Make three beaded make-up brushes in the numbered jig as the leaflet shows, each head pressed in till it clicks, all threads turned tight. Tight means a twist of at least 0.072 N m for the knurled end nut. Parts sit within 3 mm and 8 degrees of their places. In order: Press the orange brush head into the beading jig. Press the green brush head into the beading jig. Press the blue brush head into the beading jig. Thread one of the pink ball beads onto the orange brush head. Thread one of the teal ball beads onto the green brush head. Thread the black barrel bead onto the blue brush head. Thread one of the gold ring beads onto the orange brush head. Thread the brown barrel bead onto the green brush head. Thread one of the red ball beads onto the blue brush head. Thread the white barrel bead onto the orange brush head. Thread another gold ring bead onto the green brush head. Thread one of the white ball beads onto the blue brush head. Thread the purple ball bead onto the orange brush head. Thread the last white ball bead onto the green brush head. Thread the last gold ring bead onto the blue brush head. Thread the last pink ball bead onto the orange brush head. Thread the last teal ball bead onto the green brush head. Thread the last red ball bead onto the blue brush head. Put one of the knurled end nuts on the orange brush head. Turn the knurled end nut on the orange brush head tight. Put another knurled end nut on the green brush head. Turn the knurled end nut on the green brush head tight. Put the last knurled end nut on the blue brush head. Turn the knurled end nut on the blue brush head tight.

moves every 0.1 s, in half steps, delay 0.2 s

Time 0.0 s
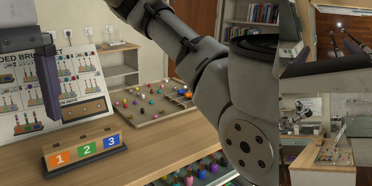C523 R461531297501600500569500572110e494499376

hold
B501498499
B503494495
B506487489
B509480483
B512473479
B514468475
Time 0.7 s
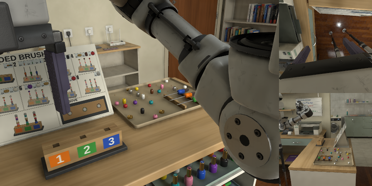C523 R462531301501600500570500571110e497499379

B515464472
B517461469
B518458467
B518457466
B518457466
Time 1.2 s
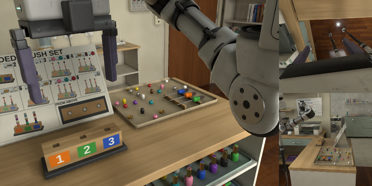C523 R473531329501600500577500564110e515499404

B518459467
B517461468
B515464471
B513468475
B511474479
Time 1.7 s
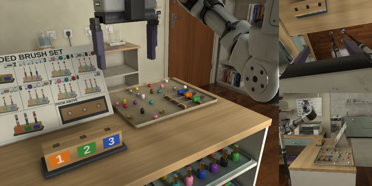C523 R491531364501600499584500554110e541499433

B509480483
B507486488
B504493494
hold
hold
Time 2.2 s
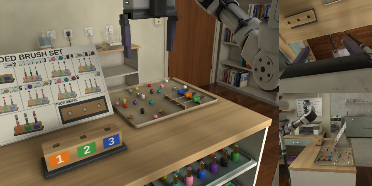C523 R504531384500600499588500548110e559499449

hold
hold
hold
hold
R501502496496502499500
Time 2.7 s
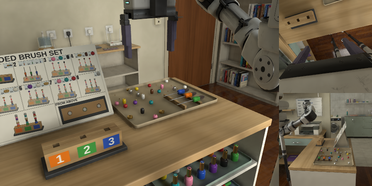C523 R504531384501600499588500548110e559499449

R502504490490504498500e510502504
R501508482482508497500e517500505
R500508476474510496500e523502506
R499508469468514497500e527504506
R496504463462520496500e533506509
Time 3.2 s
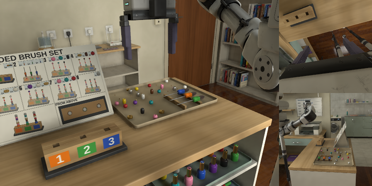C523 R504532381502600490590503544110e561499450

R492498460456526495500e539506508
R486490459448532494500e547508509
R476480460442538495500e551510508
R465468466438544496500e555512509
R450456480436552496500e562510506
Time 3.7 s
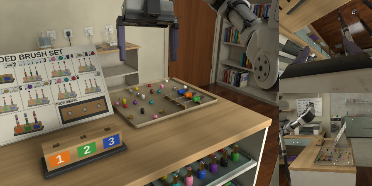C523 R502531371500588453597511520110e570500452

R438444498432558495500e566510504
R426436523430566497500e569512501
R414432555428572497500e573514499
R411434589428578495500e574514495
R411442626430584495500e574514491
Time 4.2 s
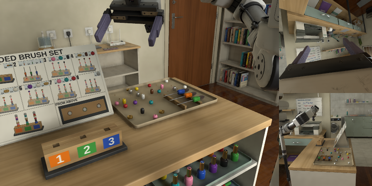C523 R487517370468548418594502465110e586502453

R420454662430588495500e575514487
R437472693432590493500e575512484
R460492716434592492500e572512481
R488516731439592490500e570514479
R518538734441590489500
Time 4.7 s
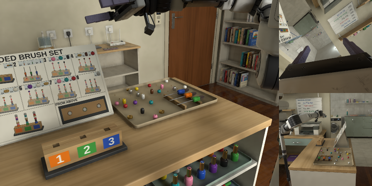C523 R468506403419509442551463423110e604505450

R547558726445588487500
R574572710449584488500e559508471
R594582687454578487500e553514474
R606590662456572485500e549508473
R612590635460566486500e541504474
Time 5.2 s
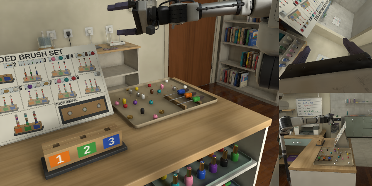C523 R476519466402509520481419444110e621507444

R611584607466558486500e534506477
R603576581472550487500e529506480
R590564559475542490500e523504483
R573550540481532491500e519500485
R554536527487522494500
